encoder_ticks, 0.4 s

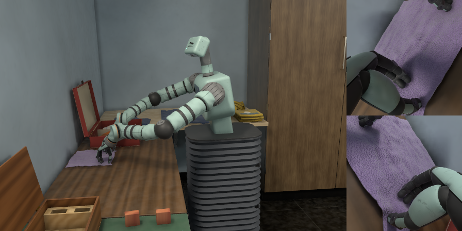R joints 78 24 -75 60 66 -54 57, 643 -14 13, -2 0 -100, 93 37 -2, 27, tips 12 20 105, 17 60 105, 3 59 105. L joints 62 39 -54 71 66 -58 39, 645 151 13, -1 0 -100, -93 37 1, 28, tips 13 -19 104, 17 -59 105, 4 -59 105. Torso joints 206. Base. Camera 361 1755 625, -5 -97 -23, -100 6 -3
2933,2324,1197,2733,2800,1434,2693,27,12,20,105,17,60,105,3,59,105,2754,2487,1434,2854,2802,1384,2487,28,13,-19,104,17,-59,105,4,-59,105,206,0,0,2048

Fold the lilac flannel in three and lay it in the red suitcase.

2936,2308,1199,2699,2813,1441,2669,12,12,29,104,18,52,105,3,51,105,2763,2473,1432,2824,2811,1386,2469,16,13,-24,104,18,-52,105,4,-53,105,206,0,0,2048
